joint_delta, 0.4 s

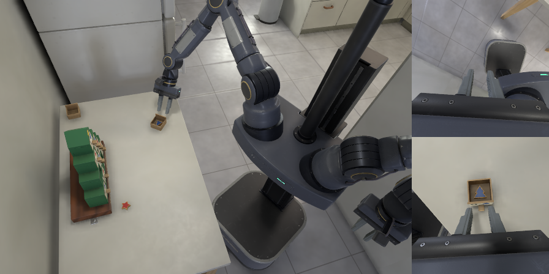R joints 108 43 44 103 -7 31 -101, 253 -539 54, 45 22 -87, 42 -91 -1, 30. L joints -46 -31 -42 130 -41 80 18, 235 322 295, 0 0 -100, 0 -100 0, 25. Torso joints 588. Base. Camera 743 190 1012, -45 -41 -80, -74 67 7

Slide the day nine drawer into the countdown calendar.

R469547471486483462504500 B500500500
